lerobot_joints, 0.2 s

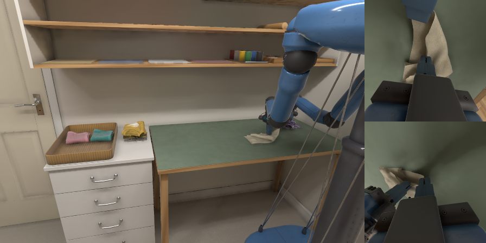R joints 1 17 85 26 -102 5, 543 -132 62, 1 42 -91, -1 -91 -42, 2. L joints -28 24 75 5 -98 -57, 513 -41 37, -3 -8 -100, -100 -6 4, 2. Torso joints 701. Base. Camera -646 844 620, 91 -20 -36, -21 -98 2
{"right_j1.pos": 1.3, "right_j2.pos": 17.3, "right_j3.pos": 85.5, "right_j4.pos": 25.7, "right_j5.pos": -101.6, "right_j6.pos": 5.1, "right_grip.pos": 2, "left_j1.pos": -28.4, "left_j2.pos": 23.9, "left_j3.pos": 74.6, "left_j4.pos": 5.1, "left_j5.pos": -97.8, "left_j6.pos": -57.3, "left_grip.pos": 2, "t1.pos": 701.3, "forward.pos": 0.0, "left.pos": 0.0, "turn_left.pos": 0.0}

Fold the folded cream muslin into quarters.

{"right_j1.pos": 0.0, "right_j2.pos": 17.5, "right_j3.pos": 87.4, "right_j4.pos": 24.7, "right_j5.pos": -102.9, "right_j6.pos": 6.9, "right_grip.pos": 3, "left_j1.pos": -27.2, "left_j2.pos": 21.3, "left_j3.pos": 80.3, "left_j4.pos": 7.2, "left_j5.pos": -98.3, "left_j6.pos": -54.5, "left_grip.pos": 0, "t1.pos": 701.3, "forward.pos": 0.1, "left.pos": 0.0, "turn_left.pos": 0.0}
